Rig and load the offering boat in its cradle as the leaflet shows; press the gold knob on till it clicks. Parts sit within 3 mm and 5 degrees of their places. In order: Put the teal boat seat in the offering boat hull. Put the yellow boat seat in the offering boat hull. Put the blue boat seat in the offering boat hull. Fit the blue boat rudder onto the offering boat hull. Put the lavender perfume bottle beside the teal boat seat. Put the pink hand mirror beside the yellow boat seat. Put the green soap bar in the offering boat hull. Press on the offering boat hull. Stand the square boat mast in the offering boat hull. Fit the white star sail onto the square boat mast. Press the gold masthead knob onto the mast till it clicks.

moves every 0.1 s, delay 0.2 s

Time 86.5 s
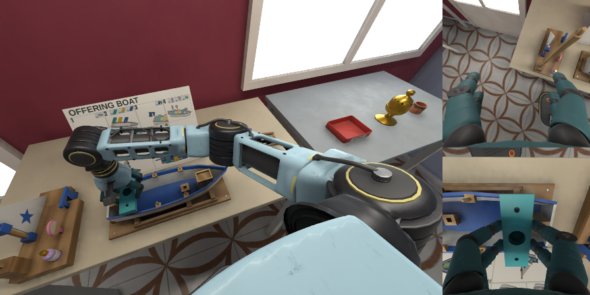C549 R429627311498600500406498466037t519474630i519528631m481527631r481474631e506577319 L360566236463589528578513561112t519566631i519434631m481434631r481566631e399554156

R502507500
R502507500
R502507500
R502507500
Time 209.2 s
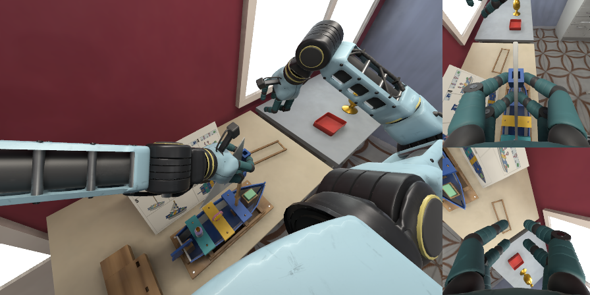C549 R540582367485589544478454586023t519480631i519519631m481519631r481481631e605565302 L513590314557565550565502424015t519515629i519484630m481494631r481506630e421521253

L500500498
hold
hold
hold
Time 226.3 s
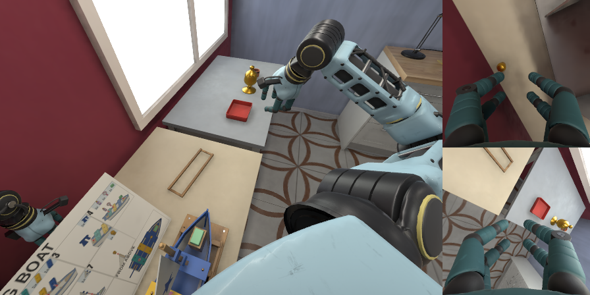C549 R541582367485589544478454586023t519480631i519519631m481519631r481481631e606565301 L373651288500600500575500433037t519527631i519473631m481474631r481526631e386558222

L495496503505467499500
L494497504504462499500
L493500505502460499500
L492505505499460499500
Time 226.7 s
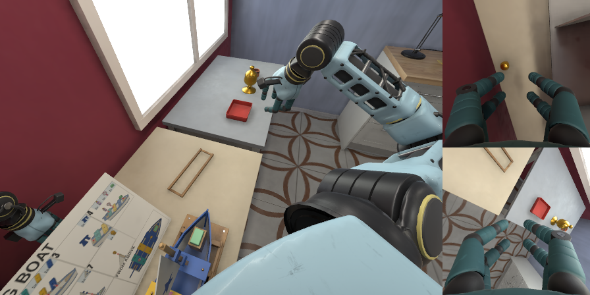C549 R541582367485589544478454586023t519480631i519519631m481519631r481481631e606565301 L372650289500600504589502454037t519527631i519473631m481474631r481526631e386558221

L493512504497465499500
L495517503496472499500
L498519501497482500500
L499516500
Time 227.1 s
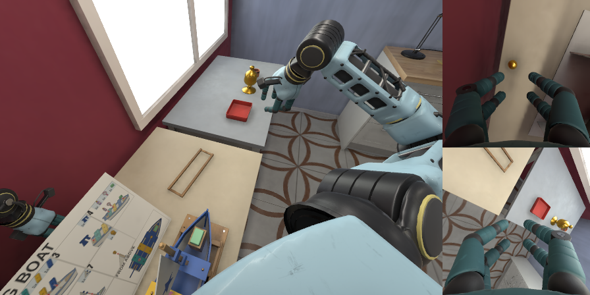C549 R541582367485589544478454586023t519480631i519519631m481519631r481481631e606565301 L370652291500600502600500495037t519527631i519473631m481474631r481526631e387559224

L500511498
hold
hold
hold
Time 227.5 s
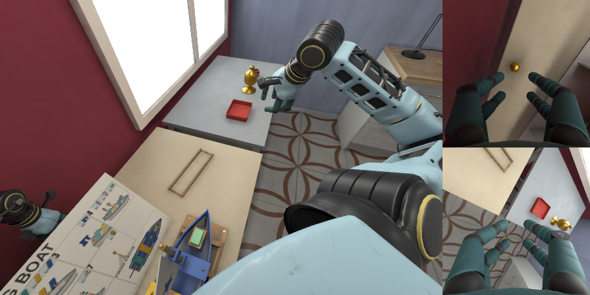C549 R541582367485589544478454586023t519480631i519519631m481519631r481481631e606565301 L369657291500600500600500507037t519527631i519473631m481474631r481526631e389563227

hold
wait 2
L499508500
L498516500
L497523500
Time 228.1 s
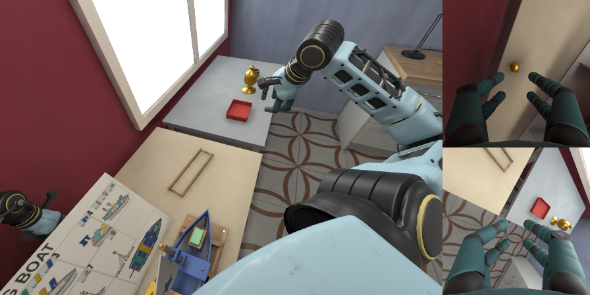C549 R541582367485589544478454586023t519480631i519519631m481519631r481481631e606565301 L369658291499600500600501506037t519527631i519473631m481474631r481526631e389564227

L498525499
L499521499501501500500
L500516499t500494500i500506500m500506500r500495500
L500509499t500488500i500512500m500512500r500488500
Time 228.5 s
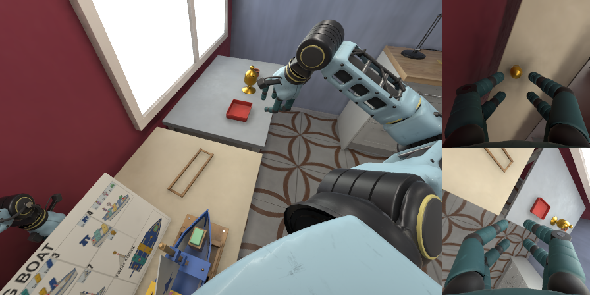C549 R541582367485589544478454586023t519480631i519519631m481519631r481481631e606565301 L369665291500600500600500506037t519527631i519473631m481474631r481526631e391568230

L500504499500500500500t500488500i500512500
Lt500493498i500510497m500510497r500490497
Lt500486493i500522490m500522490r500479490
Lt500478488i500534480m500531481r500470482
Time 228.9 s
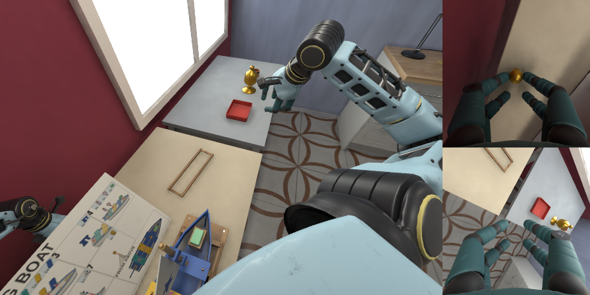C549 R541582367485589544478454586023t519480631i519519631m481519631r481481631e606565301 L369668292500600500600500506019t519517632i519482631m481484631r481517631e393571231

L500497498t500477488i500534480m500527483r500473484
L501485498i500535479
L502470498501502500500
L507451498501507498500i500536478e485465484
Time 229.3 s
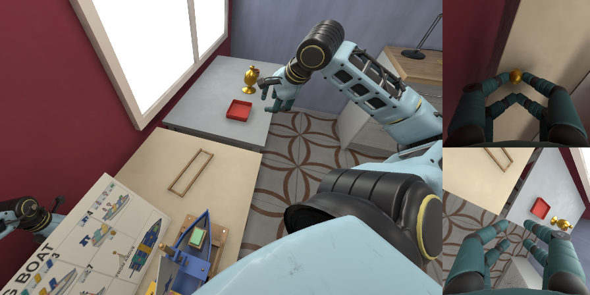C549 R541582367485589544478454586023t519480631i519519631m481519631r481481631e606565301 L369668291500600500600500506016t519515629i519483630m481495626r481505626e393571231

L513437498502512497500
L520429498502517496500
L524427497502519496500
L528426496502520496500
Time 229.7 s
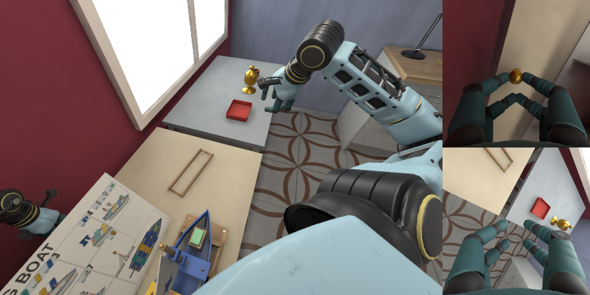C549 R541583367485589544478454586023t519480631i519519631m481519631r481481631e606565301 L371652291501600502600499498016t519515629i519483630m481495626r481505626e388562226

L532427496502521497500
L535429496502522497500
L538430496502523498500
L542432495502524498500e501472487
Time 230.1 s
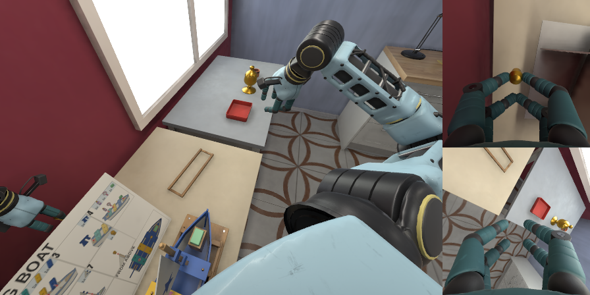C549 R541583367485589544478454586023t519480631i519519631m481519631r481481631e606565301 L380629291505600504597496475016t519515629i519483630m481495626r481505626e385550217

L545434494502525498500
L548437494502526499500
L551439493502526499500
L553442493502527500500
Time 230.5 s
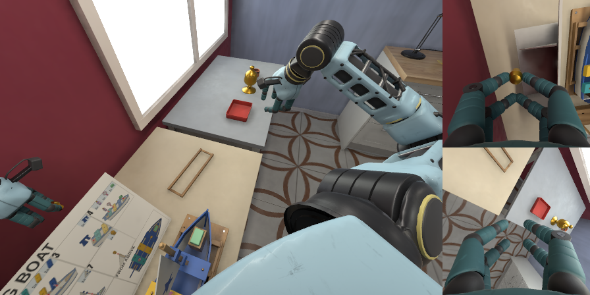C549 R541582367485589544478454586023t519480631i519519631m481519631r481481631e606565301 L394607290508600505587496451016t519515629i519483630m481495626r481505626e384541212

L556444491502528500500
L559448490502529501500e509476507
L561450489502529501500
L564454488501530502500
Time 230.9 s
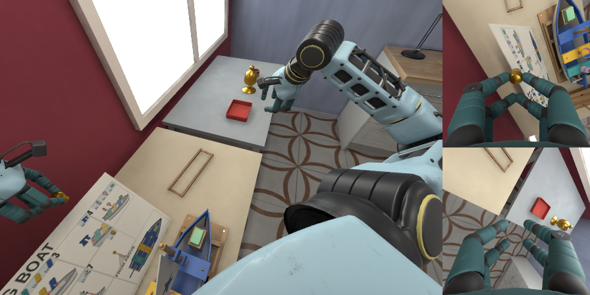C549 R541582367485589544478454586023t519480631i519519631m481519631r481481631e606565301 L411589288509599506568498427016t519515629i519483630m481495626r481505626e386534210

L566457487501531502500
L568461485500533503500
L570465484500534503500e520475525
L572472482500535503500e523475528
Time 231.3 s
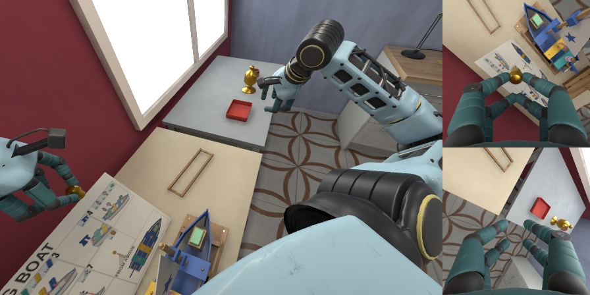C549 R541582367485589544478454586023t519480631i519519631m481519631r481481631e605565301 L431574284507600505541501409016t519515629i519483630m481495626r481505626e389526214

L573479480500536503500e526477531
L572490478499537504500e528482534
L566502478498536504500e529488536
L551515483498530503500e523495532
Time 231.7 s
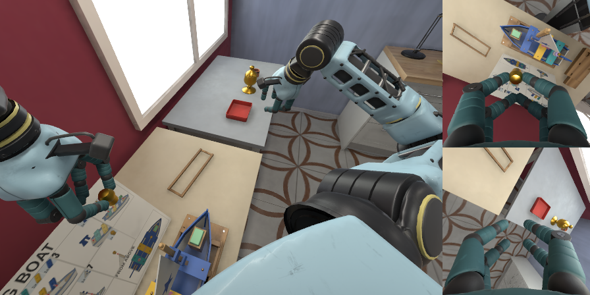C549 R541583367485589544478454586023t519480631i519519631m481519631r481481631e605565301 L454565279504600503503503400016t519515629i519483630m481495626r481505626e396518223

L534523488498523501500
L518525493499514500500
R498499498 L507521495
L502514497
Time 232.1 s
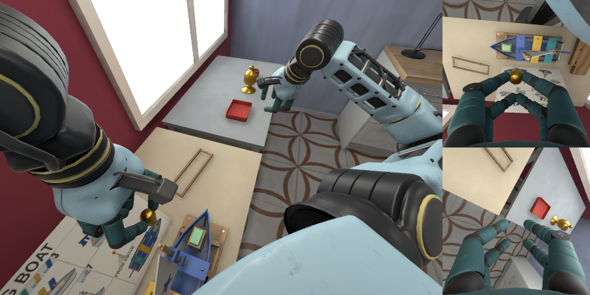C549 R541583367485589544478454586023t519480631i519519631m481519631r481481631e605565301 L469570274500600500471500404016t519515629i519483630m481495626r481505626e403515233

hold
L501503498
hold
hold
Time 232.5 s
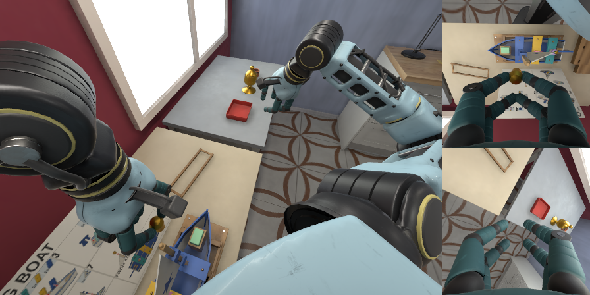C549 R541583367485589544478454586023t519480631i519519631m481519631r481481631e605565302 L470574274500600500468500405016t519515629i519483630m481495626r481505626e404517235

Lt499479490i500536477m500522486
hold
hold
L496500492502500500500
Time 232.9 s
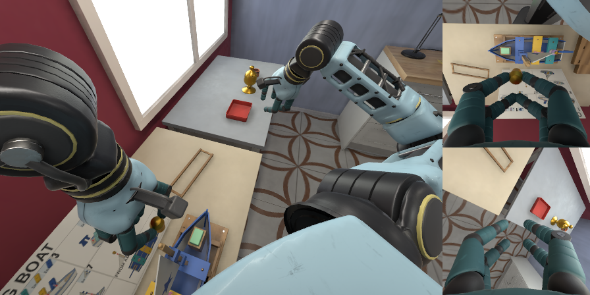C549 R541583367485589544478454586023t519480631i519519631m481519631r481481631e605565301 L470574274501600500468500405016t519515630i519483630m481495626r481505626e404517235

L493500486504500500500
L491500484
L492499485503500499500
hold
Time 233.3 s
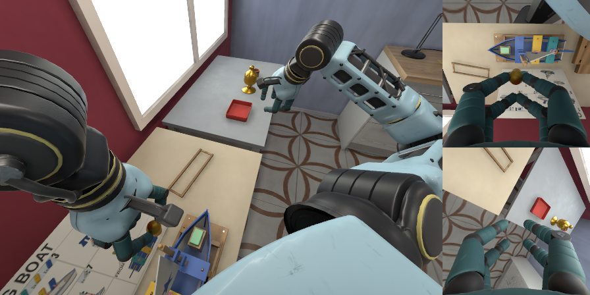C549 R541583367485589544478454586023t519480631i519519631m481519631r481481631e605565301 L469575272501600502468502405016t518515630i519483630m481495626r481505626e403517233

L497500495
L499500498
hold
hold
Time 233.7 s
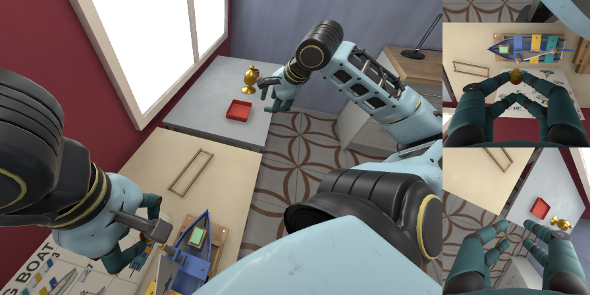C549 R541582367485589544478454586023t519480631i519519631m481519631r481481631e605565302 L468574269501600504468504405016t518515630i519483630m481495626r481506626e400517230

hold
hold
hold
L500500498
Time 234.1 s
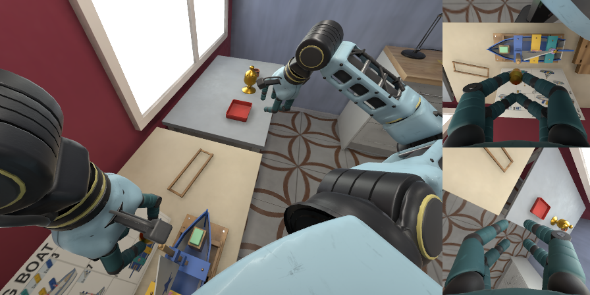C549 R541583367485589544478454586023t519480631i519519631m481519631r481481631e605565301 L468574269501600504468504405016t518515630i519483630m481495626r481505626e400517230

L502501497501500500500
L504501496
L505502495t501479490i499536476r500478486
L505502494501500499500
L505502494
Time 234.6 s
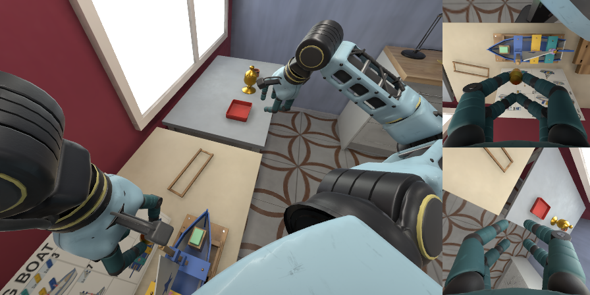C549 R541583367485589544478454586023t519480631i519519631m481519631r481481631e605565301 L468575269501600505468505405016t518515630i519483630m481495626r481505626e400517230

L505502495501500499500
L506503495e503496501
L505504496
L503505496
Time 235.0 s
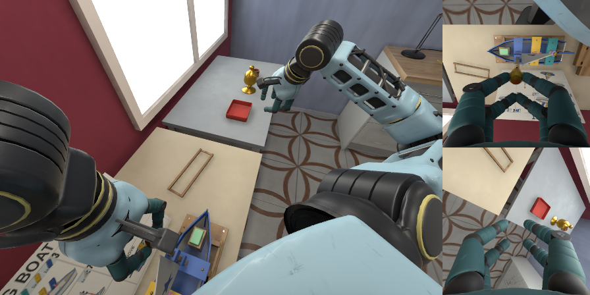C549 R541583367485589544478454586023t519480631i519519631m481519631r481481631e605565302 L470575268502600505468506406016t519516630i519484630m481495626r481505626e400517230

L501506497
L500507498
L500507498
L500507498
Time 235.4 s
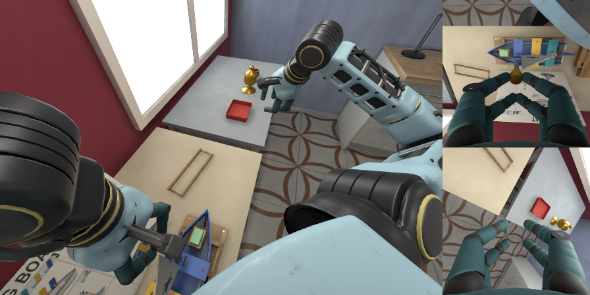C549 R541583367485589544478454586023t519480631i519519631m481519631r481481631e605565301 L471577267502600506468506406016t519516630i519484630m481495626r481505626e401516231

L500507498
L500507498
L500509498
L499511499
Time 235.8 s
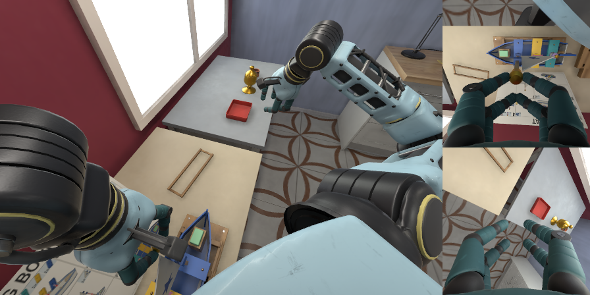C549 R541583367485589544478454586023t519480631i519519631m481519631r481481631e605565301 L471579267503600506468506406016t519516630i519484630m481495626r481505626e401517231

hold
L499499499t500477489i500534480
hold
hold
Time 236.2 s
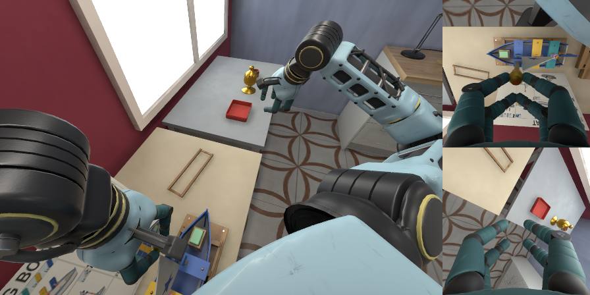C549 R541583367485589544478454586023t519480631i519519631m481519631r481481631e605565302 L471580268503600506468507406015t519515629i519484629m481495626r481505626e400518232

L499500498
hold
L500500497501500500500
L500500500
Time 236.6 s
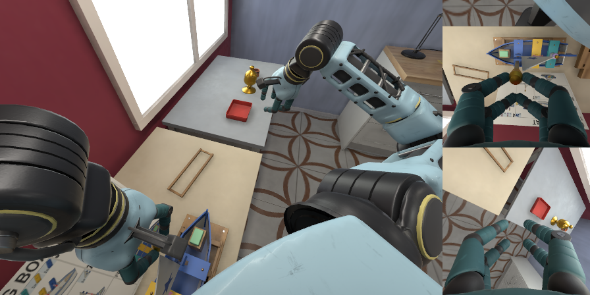C549 R541583367485589544478454586023t519480631i519519631m481519631r481481631e605565301 L471579267503600505468506406016t519515629i519483630m481495626r481505626e401518232

L501500504
L502500508
L503500509
L502500507
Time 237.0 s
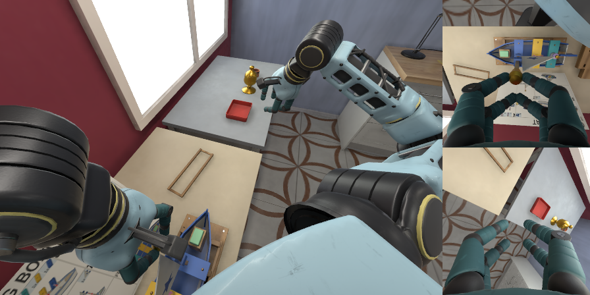C549 R541582367485589544478454586023t519480631i519519631m481519631r481481631e605565302 L472579268503600506468507406016t519515629i519483630m481495626r481505626e401518232

L500500501t499479490i500536479
L499500496
L498500493
L498500493t500489496i500520492m500512494r500488494
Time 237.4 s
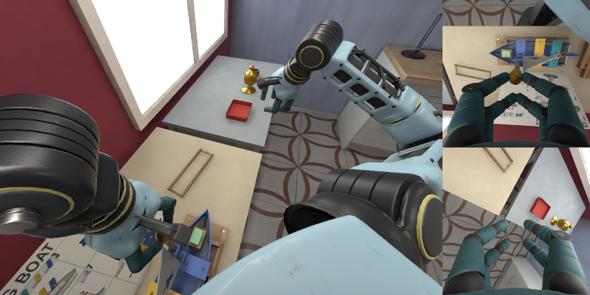C549 R541583367485589544478454586023t519480631i519519631m481519631r481481631e605565301 L472579270503600506468506406016t519515629i519483630m481495626r481505626e402518234

Lt501500500i500499500m500499500r500499500
Lt501502500i500498500m500498500r500502500
Lt500504500i500496500m500496500r500504500
Lt500508501i500494500m500489502r500511502
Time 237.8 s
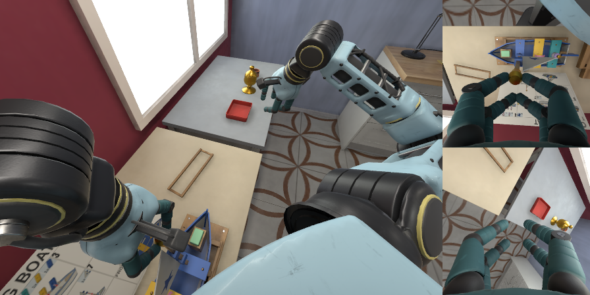C549 R541583367485589544478454586023t519480631i519519631m481519631r481481631e605565302 L472579269503600506468507406017t518515629i519482630m481495627r481506626e401518233

Lt500510501i500493500m500486503r500513503
Lt500506501i500496500m500486503r500513503
Lt500502501r500510503
L500495498t500500501m500494502
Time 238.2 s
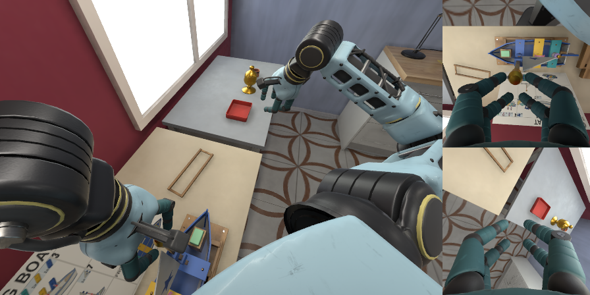C549 R541583367485589544478454586023t519480631i519519631m481519631r481481631e605565301 L472579269503600506468507406031t519523630i519476631m481486628r481514628e401518233

L500486498m500496501r500504501
L500480499
L500479499
L499484498
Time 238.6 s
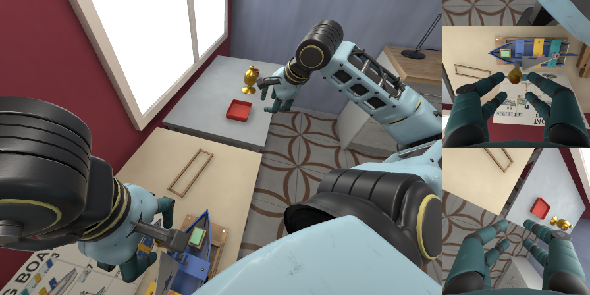C549 R541583367485589544478454586023t519480631i519519631m481519631r481481631e605565301 L472578269503600506468507406035t519525631i519474631m481476631r481524631e401518232

Lr500501500
L499496498
hold
L500499499
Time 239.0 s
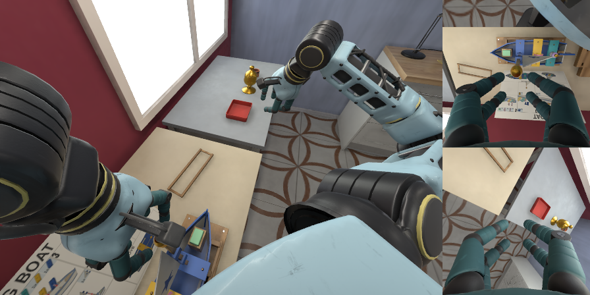C549 R541583367485589544478454586023t519480631i519519631m481519631r481481631e605565301 L472573269503600506468507406035t519525631i519474631m481475631r481525631e401516231

hold
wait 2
L494491496e499496493
L487484494
L471481491
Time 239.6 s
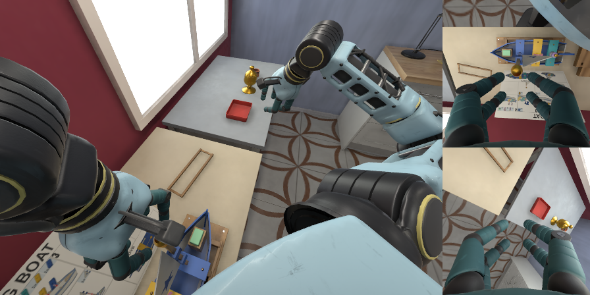C549 R541583367485589544478454586023t519480631i519519631m481519631r481481631e605565301 L472572269503600506468507406035t519525631i519474631m481475631r481526631e402516231

L457484487
L446487485
L442488483e475518453
L446490484
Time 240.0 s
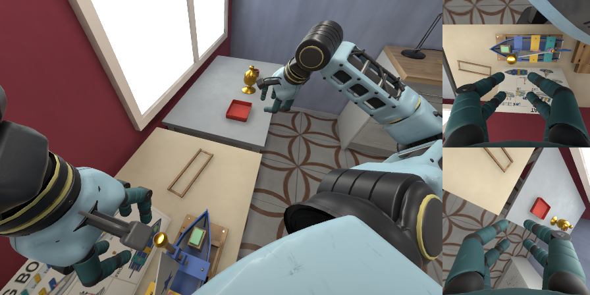C549 R541583367485589544478454586023t519480631i519519631m481519631r481481631e605565301 L464567267503600506468507406035t519525631i519474631m481475631r481526631e397517224

L454491486
L466494489
L476495492
L486498495
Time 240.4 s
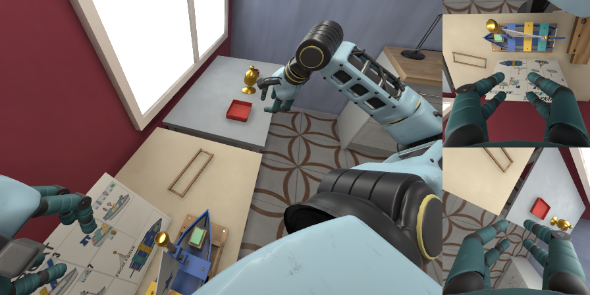C549 R541583367485589544478454586023t519480631i519519631m481519631r481481631e606565302 L447564263504600507468508406035t519525631i519474631m481475631r481526631e389523209

L493499497
L497500498500500501500
hold
hold
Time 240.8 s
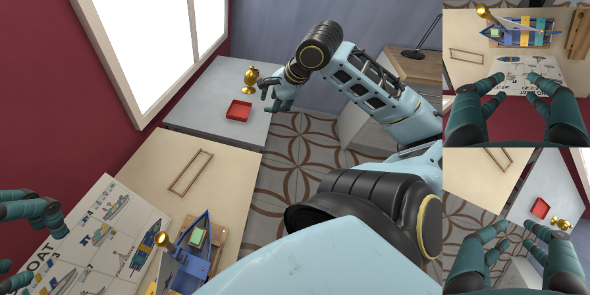C549 R541583367485589544478454586023t519480631i519519631m481519631r481481631e605565302 L441563261503600506468507406035t519525631i519474631m481475631r481526631e387526204

hold
hold
hold
hold
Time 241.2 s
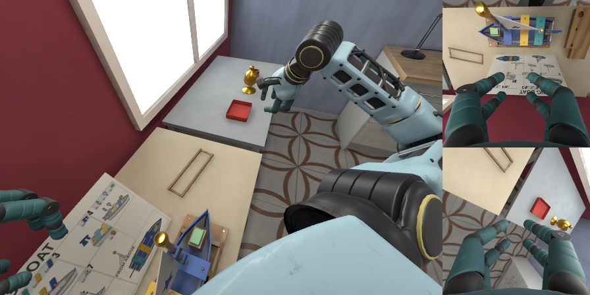C549 R541583367485589544478454586023t519480631i519519631m481519631r481481631e605565302 L441563261503600506468507406035t519525631i519474631m481475631r481526631e387526204

hold
hold
hold
hold
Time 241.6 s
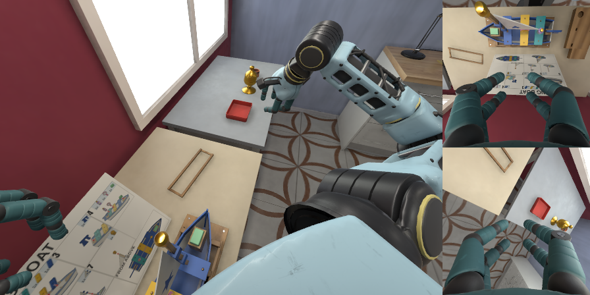C549 R541583367485589544478454586023t519480631i519519631m481519631r481481631e605565302 L441563261503600506468507406035t519525631i519474631m481475631r481526631e387526204

done
